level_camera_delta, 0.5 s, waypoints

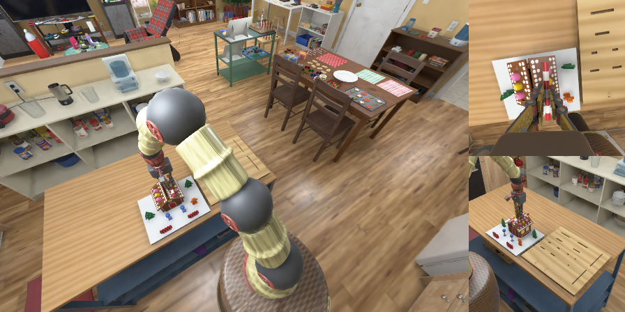R -324 809 459, 1 100 0, 90 0 43, 12. Base. Camera 1850, 0 78 62, 100 0 0

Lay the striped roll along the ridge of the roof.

R461509492500487500489 B500500500
